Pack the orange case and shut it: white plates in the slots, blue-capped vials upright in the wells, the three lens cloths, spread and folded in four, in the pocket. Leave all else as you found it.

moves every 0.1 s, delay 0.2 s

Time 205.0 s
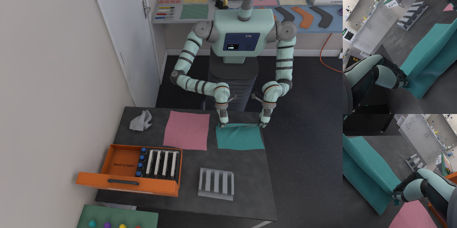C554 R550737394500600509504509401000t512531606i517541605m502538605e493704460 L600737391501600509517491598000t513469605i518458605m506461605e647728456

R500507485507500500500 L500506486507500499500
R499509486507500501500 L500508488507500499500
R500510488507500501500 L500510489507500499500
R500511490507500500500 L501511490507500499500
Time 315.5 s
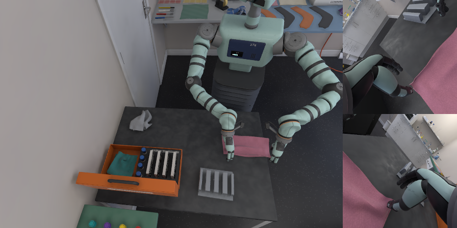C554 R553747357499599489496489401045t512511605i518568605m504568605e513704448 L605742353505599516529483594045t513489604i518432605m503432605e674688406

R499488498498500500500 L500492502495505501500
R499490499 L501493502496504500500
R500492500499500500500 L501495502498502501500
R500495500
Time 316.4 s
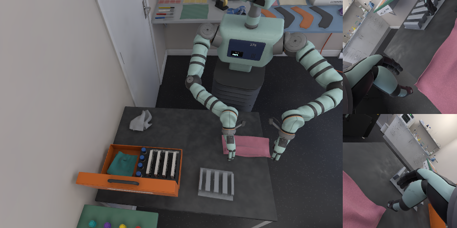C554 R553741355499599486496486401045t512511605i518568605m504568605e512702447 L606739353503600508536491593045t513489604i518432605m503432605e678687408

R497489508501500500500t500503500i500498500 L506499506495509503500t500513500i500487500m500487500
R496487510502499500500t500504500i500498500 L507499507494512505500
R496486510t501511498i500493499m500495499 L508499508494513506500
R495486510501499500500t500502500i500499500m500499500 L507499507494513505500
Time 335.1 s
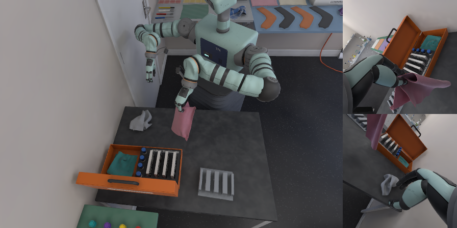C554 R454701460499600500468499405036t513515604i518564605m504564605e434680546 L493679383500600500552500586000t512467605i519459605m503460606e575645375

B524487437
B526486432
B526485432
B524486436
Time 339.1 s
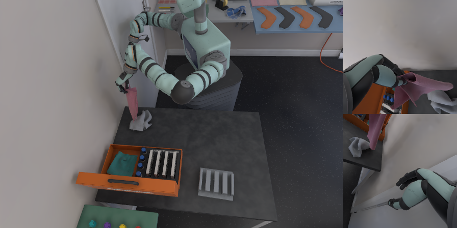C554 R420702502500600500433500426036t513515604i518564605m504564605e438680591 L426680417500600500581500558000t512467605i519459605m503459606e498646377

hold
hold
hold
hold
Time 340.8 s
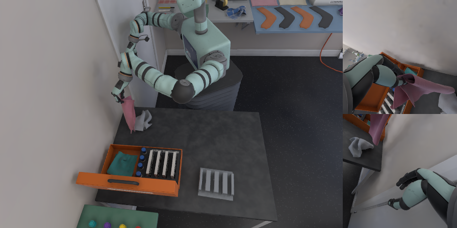C554 R420702502500600500433500426036t513515604i518564605m504564605e438680591 L422683401497600496558505581000t512467605i519459605m503460606e498645377

L497508479497488501500
L497508479496488502500
L497508480496488502500
L497508480497489502500
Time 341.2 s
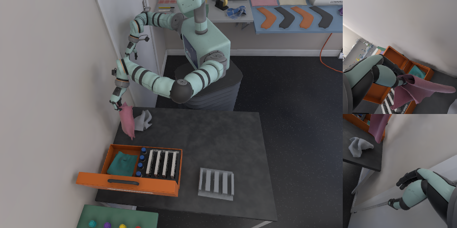C554 R420702502500600500433500426036t513515604i518564605m504564605e438680591 L420686392497600492542509590000t512467605i519459605m503460606e496645378

L498508480497491501500
L499507479496492501500
L499507479496492501500
L499508479497493501500
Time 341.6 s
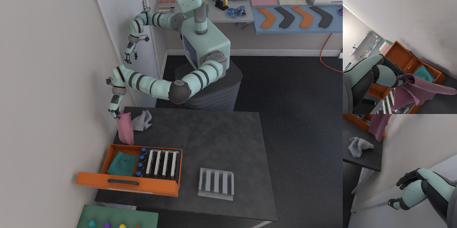C554 R420702502500600500433500426036t513515604i518564605m504564605e438680591 L418691381497599485525515596000t512467605i519459605m503460606e494648379

L499508479497493501500
L499507479498494501500
L499507479498495501500
L499507479499496501500
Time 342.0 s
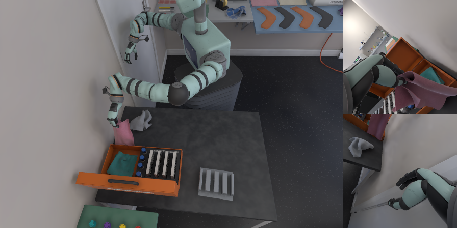C554 R420702502500600500433500426036t513515604i518564605m504564605e438680591 L417695372498598481514519597000t512467605i519459605m503460606e492651379

L499506479499497500500
L499506478499497500500
L499506478500497501500
L499505478502498501500
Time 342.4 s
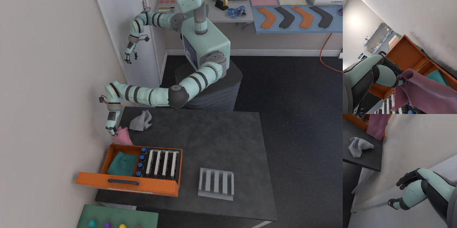C554 R420702502500600500433500426036t513515604i518564605m504564605e438680591 L416698363499598480508520598000t512467605i519459605m503460606e492654379

L499504477504498500500
L499503477507499500500
L499503477510500500500
L499502480511500500500
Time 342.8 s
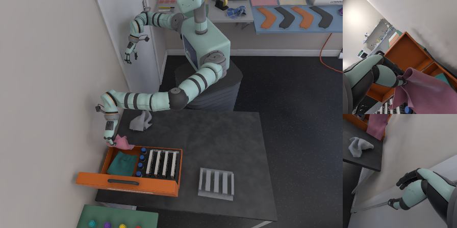C554 R420702502500600500433500426036t513515604i518564605m504564605e438680591 L414701352500599484504516599000t512467605i519459605m503460606e491658379

L500501483510500500500
L500501488507500501500
L501500492504500501500
L502499496502501500500
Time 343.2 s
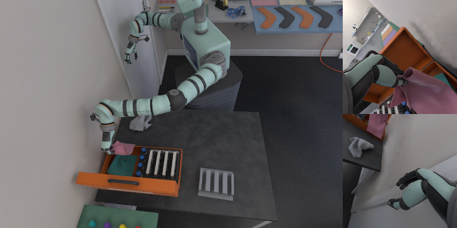C554 R420702502500600500433500426036t513515604i518564605m504564605e438680591 L413703344500600501504499600000t512467605i519459605m503460606e489660380

hold
L501498501
hold
hold
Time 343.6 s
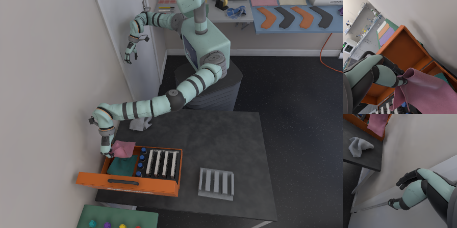C554 R420702502500600500433500426036t513515604i518564605m504564605e438680591 L413704342500600503505497600000t512467605i519459605m503460606e489660380

hold
hold
hold
hold
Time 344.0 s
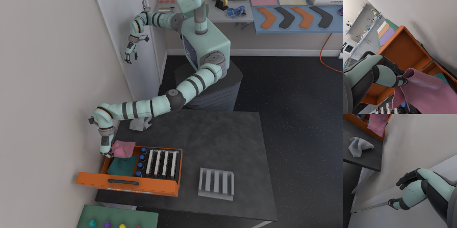C554 R420702502500600500433500426036t513515604i518564605m504564605e438680591 L413703342500600503505497600000t512467605i519459605m503460606e489660380

hold
hold
L502498499
L502497497
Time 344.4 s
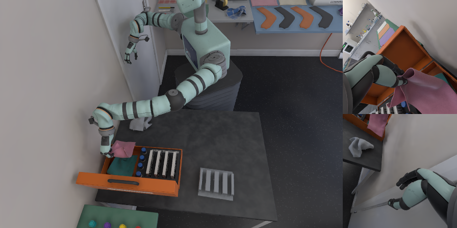C554 R420702502500600500433500426036t513515604i518564605m504564605e438680591 L413703342500600503505497600000t512467605i519459605m503460606e489660380

L502497496499500500500
L502498495498500500500
L503498494498501501500
L503498495
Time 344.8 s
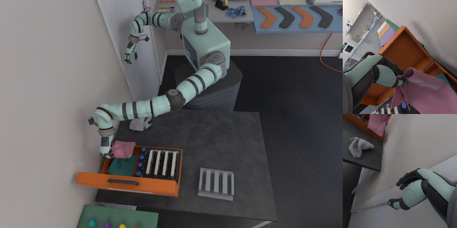C554 R420702502500600500433500426036t513515604i518564605m504564605e438680591 L413703341500600502505498600000t512467605i519459605m503460606e488660381

L502498497499501500500
L502498498
hold
L502498500
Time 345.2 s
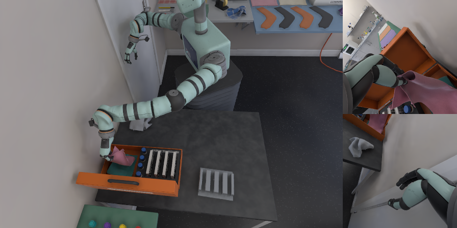C554 R420702502500600500433500426036t513515604i518564605m504564605e438680591 L414703338500600500506500600000t512467605i519459605m503460606e489661380

hold
hold
hold
hold
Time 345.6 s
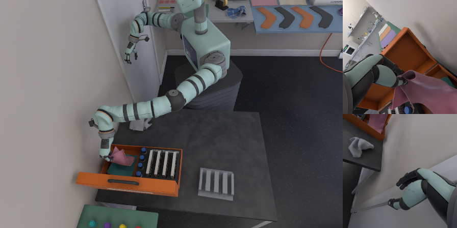C554 R420702502500600500433500426036t513515604i518564605m504564605e438680591 L414703338500600500506500600000t512467605i519459605m503460606e489661380

hold
hold
hold
L501502500497500500500
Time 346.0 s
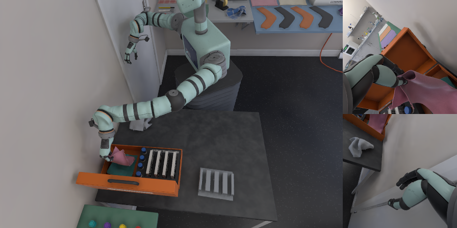C554 R420702502500600500433500426036t513515604i518564605m504564605e438680591 L414703338500600500506500600000t512467605i519459605m503460606e489661380

L500506499495501501500
L499510498493502501500
L499514497491502501500
L499515497489502501500
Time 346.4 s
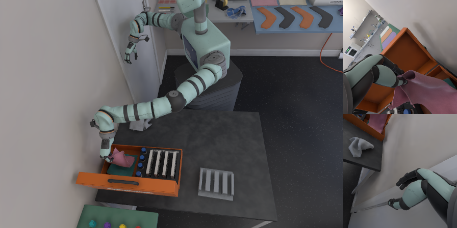C554 R420702502500600500433500426036t513515604i518564605m504564605e438680591 L413706337499600493508507599000t512467605i519459605m503460606e489662379

L499515497489502501500
L499516497491502501500
L498515497492503501500
L499515498493503501500
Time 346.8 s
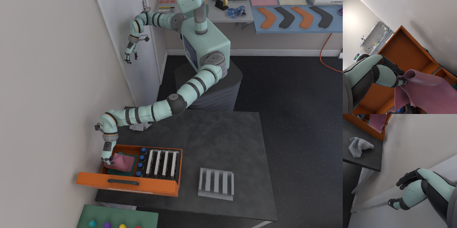C554 R420702502500600500433500426036t513515604i518564605m504564605e438680591 L412713335497598478511522597000t512467605i519459605m503460606e490666379

L499516498493503501500
L499516498493503501500
L500516499494503501500
L500514503497503501500
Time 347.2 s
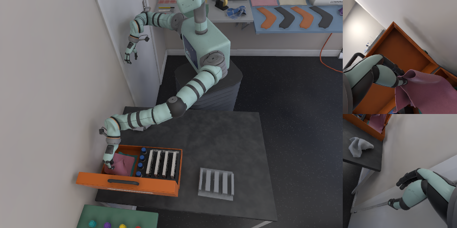C554 R420702502500600500433500426036t513515604i518564605m504564605e438680591 L410721333495595468515532593000t512467605i519459605m503460606e490671379

L501513508499504501500
L502509512501504500500i497515493
L503506515503503499500
L504506516505503499500
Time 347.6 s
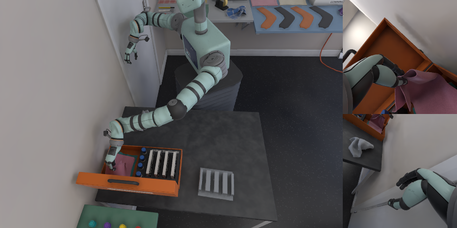C554 R420702502500600500433500426036t513515604i518564605m504564605e438680591 L410727336492594466520535592000t512467605i519459605m503460606e491673378

L504507515505503499500e501498499
L503508514504502499500
L503508514503501499500
L504510514504502499500
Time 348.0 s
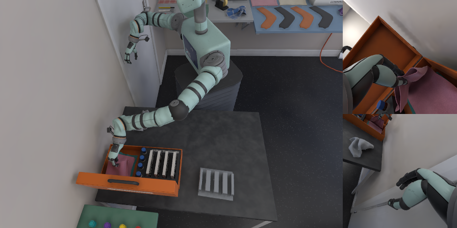C554 R420701502500600500433500426036t513515604i518564605m504564605e438680591 L411730342493596472524529593000t512467605i518459605m503460606e492673377

L504510512504502499500
L503511511503501499500
L503512511503501500500
L503513510502501500500
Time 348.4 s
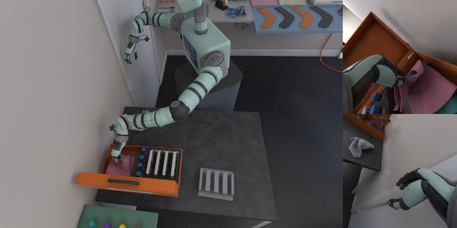C554 R420702502500600500433500426036t513515604i518564605m504564605e438680591 L412736348494597477526524594000t512467605i518459605m503460606e493675377

L502513509502501499500
L502512507
L502511505
L502508504
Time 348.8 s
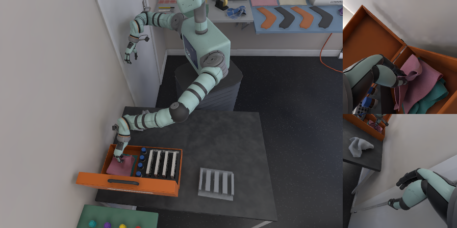C554 R420702502500600500433500426036t513515604i518564605m504564605e438680591 L413743352494598480528521594000t512467605i518459605m503460606e492678377

L501505502
hold
L501499501
hold
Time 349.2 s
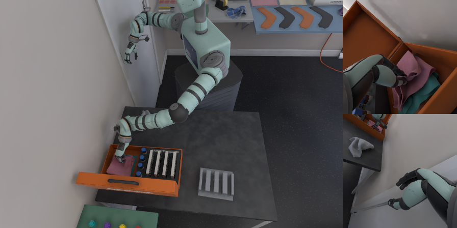C554 R420702502500600500433500426036t513515604i518564605m504564605e438680591 L413746353494598480528520594000t512467605i518459605m503460606e492679378

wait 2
Lt503484493i499508496m500502497
Lt502500498i500494500m500491499
Lt501511499i500485500m500486499
Lt501513500i500484501m501488500
Lt501513500i499486499m501488500
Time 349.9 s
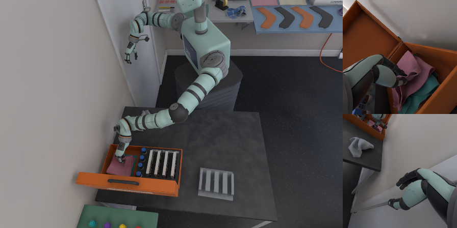C554 R420702502500600500433500426036t513515604i518564605m504564605e438680591 L413746353494598480528521594000t512467604i519456605m503455605e492679378

Lt500506500i499494500m500494500
Li499499500
hold
Lt500499500i500501500
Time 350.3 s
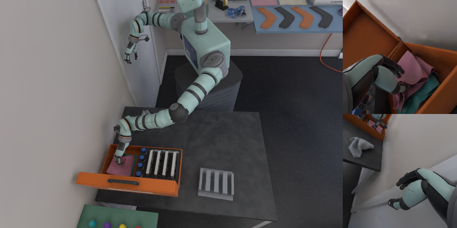C554 R420702502500600500433500426036t513515604i518564605m504564605e438680591 L413746353494598480528521594026t513480604i517441605m503442605e492679378

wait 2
L502497502501500500500
L502496503503500499500
L502495504506500499500
L503494505508500498500
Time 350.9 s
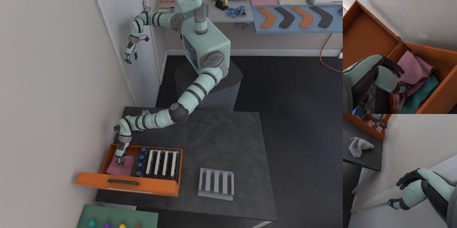C554 R420702502500600500433500426036t513515604i518564605m504564605e438680591 L413745354495598482528518594024t513479604i517442605m503442605e492679378

L503492506508500498500
L503492506508500498500
L503491506508500498500
L503490506507500498500
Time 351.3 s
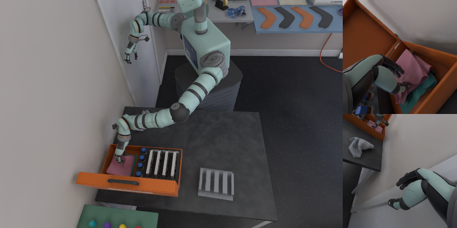C554 R420702502500600500433500426036t513515604i518564605m504564605e438680591 L414743356497600492528508596024t513479604i517442605m503442605e493677377

L503489506507500498500
L503488505506500498500
L502487504504500499500
L501486503
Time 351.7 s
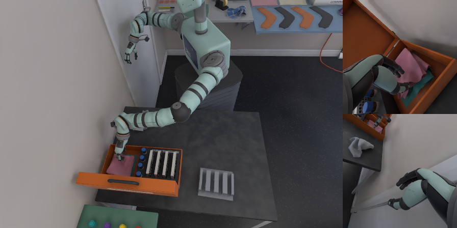C554 R420702502500600500433500426036t513515604i518564605m504564605e438680591 L415740359501600503528497596024t513479604i517442605m503442605e494675376

L502486501
L502487500499500500500e499491500
L502487501
L501486501499500500500
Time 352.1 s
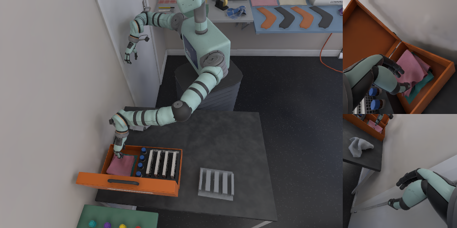C554 R420702502500600500433500426036t513515604i518564605m504564605e438680591 L415734360501600505528495596024t513479604i517442605m503442605e495671375

L501486501499500500500
L502489501
L502492500
L501494500499500500500
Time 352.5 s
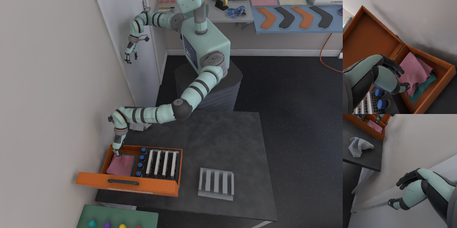C554 R420702502500600500433500426036t513515604i518564605m504564605e438680591 L415729360501600504528496596024t513479604i517442605m503442605e495668374

hold
L501497501
hold
hold
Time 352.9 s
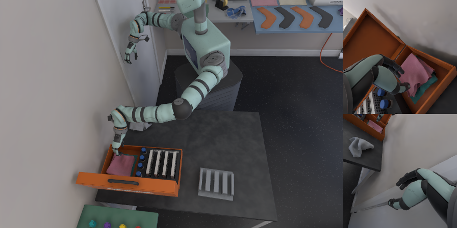C554 R420702502500600500433500426036t513515604i518564605m504564605e438680591 L415728360501600503528497596024t513479604i517442605m503442605e496668374

L501502500t500498500i500503500m500502500
L502505500t500496500i500505500m500505500
L503509499499500501500i500505500
L503512498t500496500i500505500m500505500
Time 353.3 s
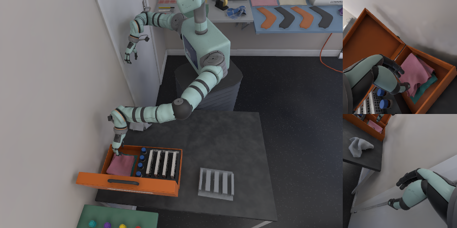C554 R420702502500600500433500426036t513515604i518564605m504564605e438680591 L415729360501600503528497596021t513477604i517445605m503444605e495668374

L503513498499500500500t500497500i500505500m500505500
L503512499499500500500t500497500
L503512499498500501500t500497500
L503513499t499500500m501500500
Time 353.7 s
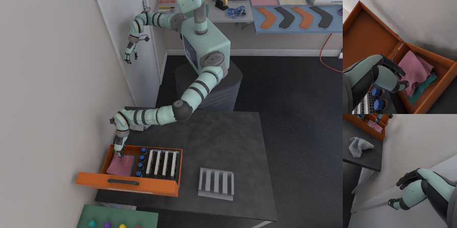C554 R420702502500600500433500426036t513515604i518564605m504564605e438680591 L416735359501600502528498596011t513473604i517450606m503450605e496671374

L502513499t500495499i500505499m500502500
L502513500t500499500i500501500m500501500
L502513501t500496499i500503499
L501512501t501491497i500505497m500503498
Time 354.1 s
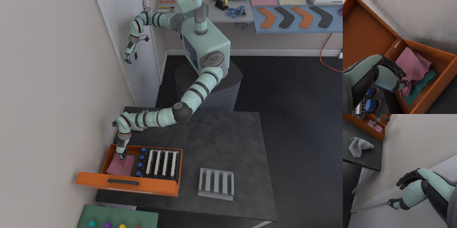C554 R420702502500600500433500426036t513515604i518564605m504564605e438680591 L417741358500600500528500596005t513470604i517454605m503452605e495675374

L501511500t500500501i500498500m500499500
L502509500
L502507501t500503501i500498501m500499501
L501504501t500502501i500498501m500500501
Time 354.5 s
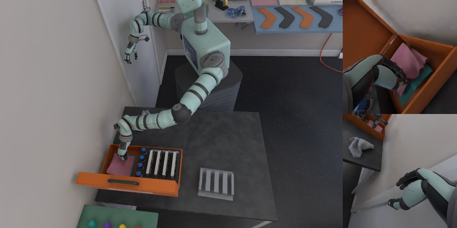C554 R420702502500600500433500426036t513515604i518564605m504564605e438680591 L417747358500600500528500596003t513468604i518453604m503452605e495678375

L501501501t500501500
hold
hold
hold
